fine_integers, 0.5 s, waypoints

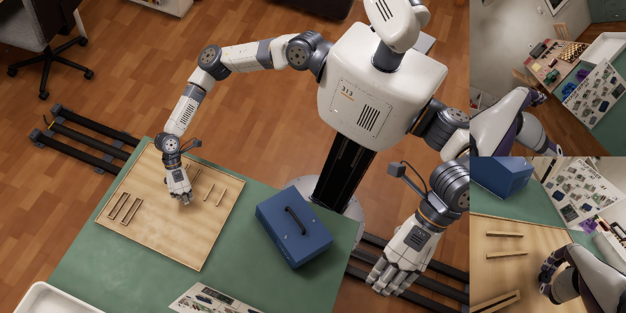R 487 -375 34, 3 5 -100, 51 86 6, 17, tips 15 31 124, 24 64 125, 6 64 125, -10 40 64, -21 39 57. L 522 259 602, 0 0 -100, -100 0 0, 96, tips 15 12 123, 21 -106 124, 4 -106 125, -13 -107 122, -28 -104 102. Base. Camera 954 171 1487, -42 -30 -86, -62 79 3
48714,-37518,3352,8227,30137,842,1744,1546,3149,12390,2422,6424,12538,586,6362,12492,-983,3981,6351,-2094,3905,5726,52239,25917,60235,22219,-22208,-5,9600,1507,1198,12309,2108,-10567,12423,400,-10621,12529,-1252,-10688,12155,-2813,-10439,10221,0,0,0

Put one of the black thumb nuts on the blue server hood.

48689,-37494,4520,8226,30136,847,244,1671,4770,11831,2246,5471,12258,564,5641,12184,-976,3980,5884,-2069,3982,5325,52211,25933,60249,22220,-22208,-1,9600,1507,1197,12309,2108,-10567,12423,400,-10621,12529,-1252,-10688,12155,-2814,-10439,10221,-6,11,1
